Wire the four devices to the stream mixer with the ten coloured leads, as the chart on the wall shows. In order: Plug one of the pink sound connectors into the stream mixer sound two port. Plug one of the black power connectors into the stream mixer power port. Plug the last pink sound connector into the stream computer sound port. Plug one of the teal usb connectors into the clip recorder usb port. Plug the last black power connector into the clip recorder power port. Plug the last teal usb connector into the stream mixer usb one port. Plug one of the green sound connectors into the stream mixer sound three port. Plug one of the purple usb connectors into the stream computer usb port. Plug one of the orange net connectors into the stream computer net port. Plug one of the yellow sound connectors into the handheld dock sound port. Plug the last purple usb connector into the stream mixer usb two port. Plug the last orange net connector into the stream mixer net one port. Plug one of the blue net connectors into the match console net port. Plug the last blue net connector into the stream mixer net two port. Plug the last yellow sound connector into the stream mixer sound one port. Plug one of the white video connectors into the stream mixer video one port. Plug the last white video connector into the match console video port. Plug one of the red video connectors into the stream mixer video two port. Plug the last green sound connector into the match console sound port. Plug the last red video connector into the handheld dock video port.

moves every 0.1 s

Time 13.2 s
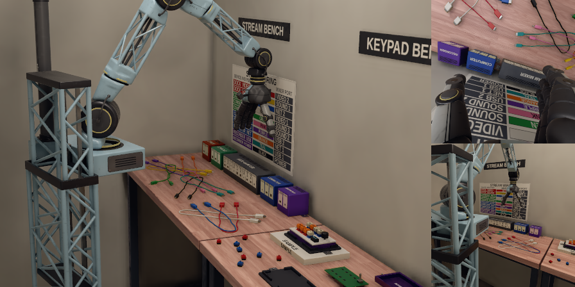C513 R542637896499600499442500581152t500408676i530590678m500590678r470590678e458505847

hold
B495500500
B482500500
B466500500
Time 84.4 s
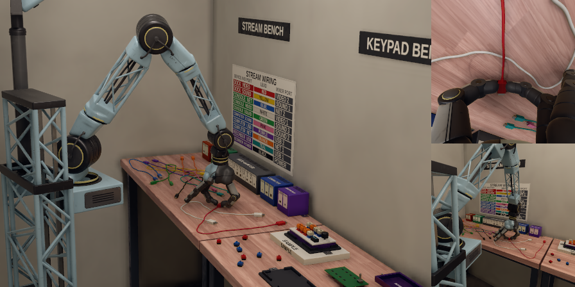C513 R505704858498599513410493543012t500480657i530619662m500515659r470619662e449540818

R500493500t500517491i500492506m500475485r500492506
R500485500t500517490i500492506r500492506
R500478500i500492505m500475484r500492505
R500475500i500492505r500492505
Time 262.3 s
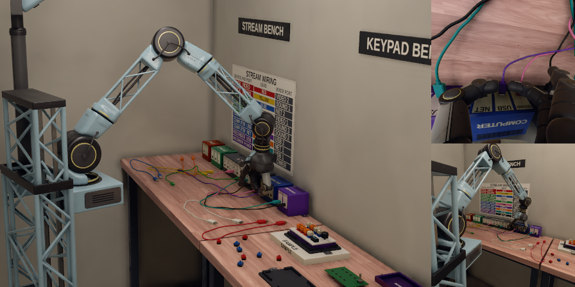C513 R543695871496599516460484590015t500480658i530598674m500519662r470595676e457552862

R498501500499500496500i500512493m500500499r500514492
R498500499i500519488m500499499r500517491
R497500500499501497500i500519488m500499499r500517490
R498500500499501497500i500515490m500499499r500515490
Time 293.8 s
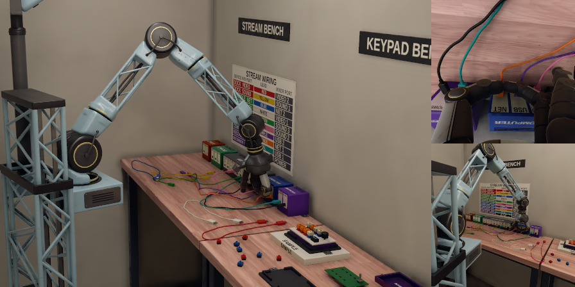C513 R546696863515598509462498593000t500490656i530605672m500508659r470606672e450549869

R505501503t500500499i500503498m500497497r500498501
R503501502t500495501i500510494m500503500r500508494
R500500501t500490502i500513490m500510501r500512492
R498500499t500489502i500513490m500512502r500518486
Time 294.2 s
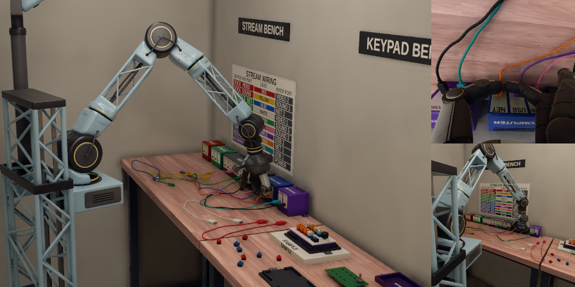C513 R545696863516598509462498592005t500485656i530615664m500513659r470613666e450549868

R497499498t500490503i500511491m500509502r500513490
R496497497t500495502m500503501r500509492
R495491499499500501500t500499501
R494485500499500502500t500502500m500499500e489496506
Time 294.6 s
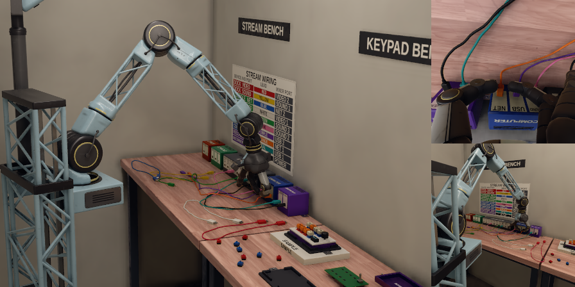C513 R544693862515599508461498592017t500478658i530624658m500519660r470621660e448548868

R490484504498500505500t500498500i500501499m500503500r500505496
R482489508496500508500r500505496
R474494517494499510500
R469496531494497509500t500499500m500501500r500502498
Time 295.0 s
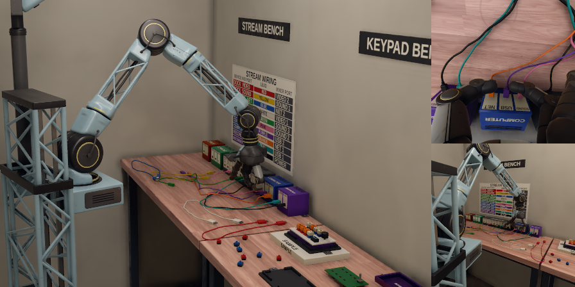C513 R535689867504600503461499592022t500477658i530625657m500522661r470624657e443547873

R468497543496496507500e479500525
R470499550498496504500e478499523
R472500552499496501500t500501500m500499499e478498520
R473500553500495500500e478498517
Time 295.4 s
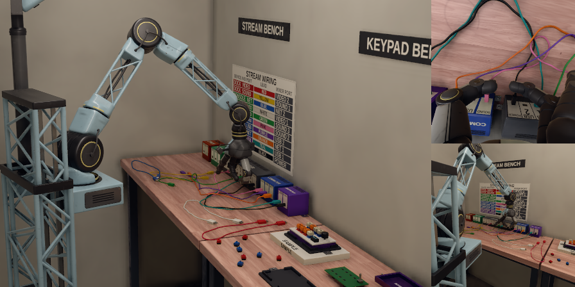C513 R523688887500600500455500590021t500477658i530625657m500521660r470625657e434546882

R474500553500495500500e479499517
R475501553500495501500e481501517
R476500554501495501500e482502517
R477500554501495500500
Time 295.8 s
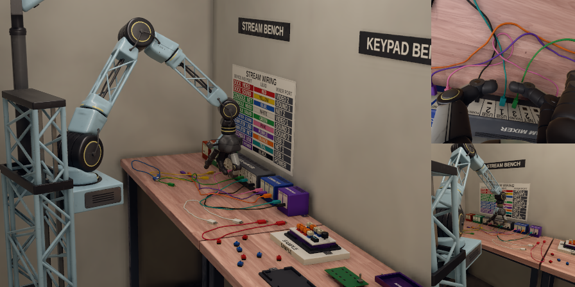C513 R513688909500600500449500586020t500477658i530625657m500521660r470625657e426546890

R479499554500496500500
R480500554500496500500
R480500555501495501500e487509519
R481500555501495500500
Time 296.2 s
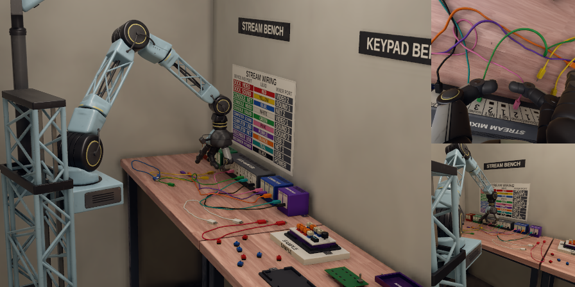C513 R505688932500600500444500583020t500477658i530625657m500521660r470625657e420549897

R482500556500495500500
R483500556500495500500
R484501556501495500500e491514521
R484504555501495500500e492517523
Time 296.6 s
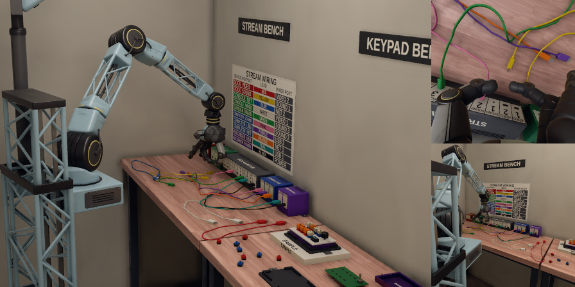C513 R499689955500600500438500578020t500477658i530625657m500521660r470625657e415554906

R486509551501496500500e495520523
R490516543
R495520531501499500500
R498518520
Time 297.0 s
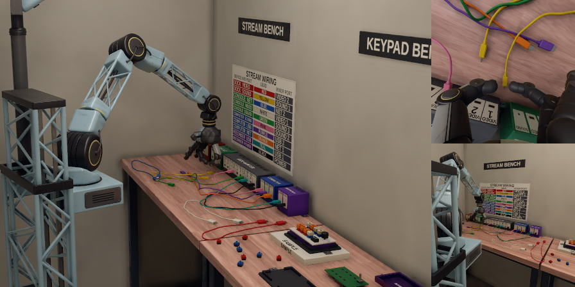C513 R495695972500600500436500577020t500477658i530625657m500521660r470625657e414563915

R500512510
hold
hold
hold
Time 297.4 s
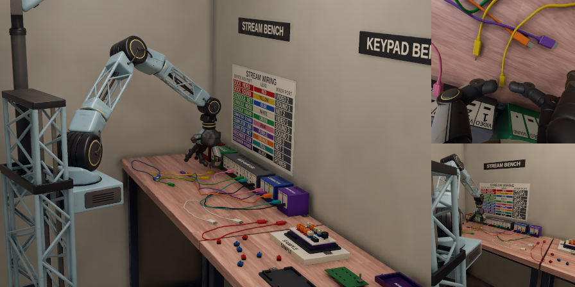C513 R495697973500600500436500577020t500477658i530625657m500521660r470625657e415565917

hold
hold
R500501499501500499500
R500502499503500498500
R499503498506500497500
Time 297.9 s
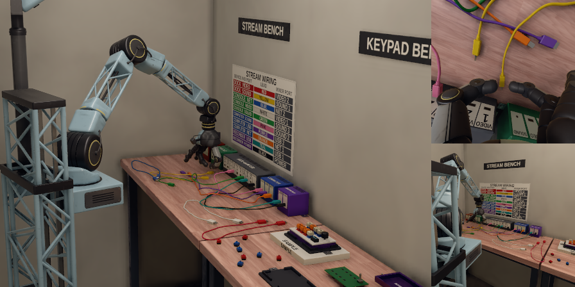C513 R495698973502600503436499577020t500477658i530625657m500521660r470625657e415564916

R499504497507500496500
R498505496508500496500
R498505497509500495500
R498505498508500496500
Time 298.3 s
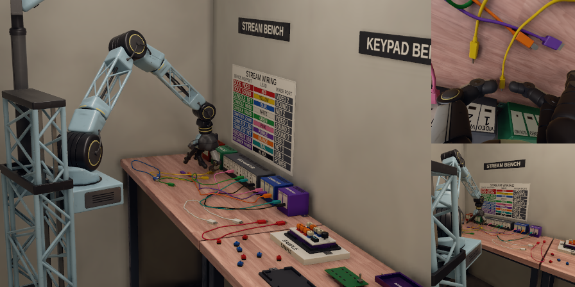C513 R495700972508599515435494576020t500477658i530625657m500521660r470625657e415559911

R499506498506499497500
R500509499503499498500
R500510499e501503503
R499507500
